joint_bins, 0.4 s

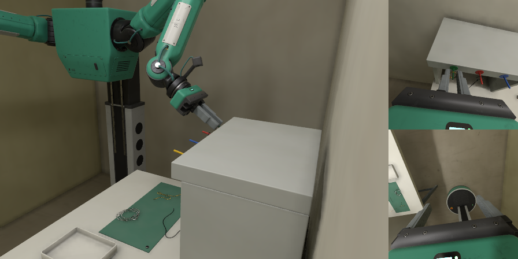R joints 98 8 -77 83 -84 105 -104, 574 57 417, 0 0 -100, 0 -100 0, 110. L joints -23 127 -25 115 53 -67 144, 390 728 256, 0 82 -57, 100 0 0, 17. Torso joints 764. Camera 1050 976 464, -86 -40 -31, -43 90 3

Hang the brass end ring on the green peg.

128 128 128 128 128 128 128 255 127 126 127 125 126 129 127 29 128
